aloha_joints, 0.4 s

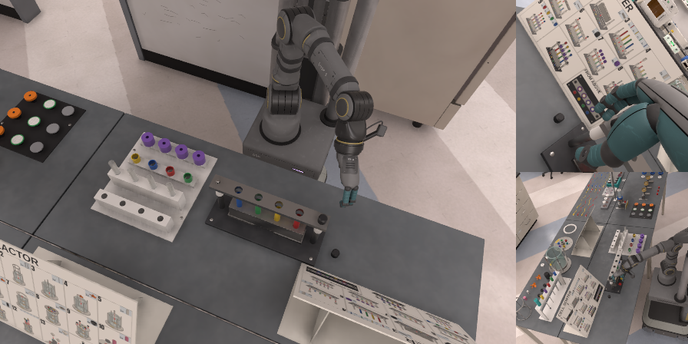R joints -22 -11 20 102 -13 53 29, 370 263 201, 2 2 -100, 95 32 2, 45, tips 13 10 105, 20 68 105, 5 68 105. Torso joints 377. Base. Camera 830 205 990, -47 -17 -86, -38 93 2
[-0.385, -0.188, 0.350, 1.775, -0.231, 0.934, 0.513, 0.56, 0.013, 0.010, 0.105, 0.020, 0.068, 0.105, 0.005, 0.068, 0.105, 0.377, 0.000, 0.000, 0.000]

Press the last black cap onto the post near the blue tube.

[-0.375, -0.068, 0.479, 1.937, -0.432, 0.739, 0.805, 0.56, 0.012, 0.010, 0.105, 0.020, 0.068, 0.106, 0.005, 0.068, 0.105, 0.377, 0.000, 0.000, 0.000]
